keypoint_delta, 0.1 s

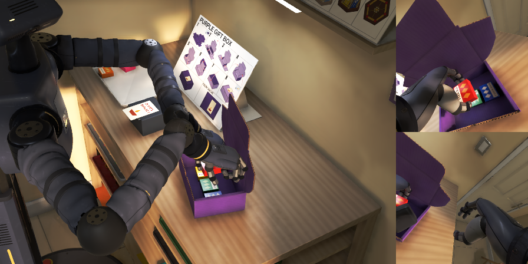R 74 924 976, 10 99 3, 97 -10 22, 39, tips 15 20 124, 24 73 125, 6 74 125, -10 40 66, -22 39 60. L 43 1052 1172, -1 100 0, -95 -1 -32, 51, tips 15 -13 124, 24 -79 125, 7 -79 125, -10 -42 56, -22 -42 51. Base. Camera 1178, 0 62 79, 100 0 0

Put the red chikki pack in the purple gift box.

R500500500504499501495500499t500500500i500500500r500500500l500500500 L512513460514500510489498491t501482497i499509499m500509498r500500500l500500500
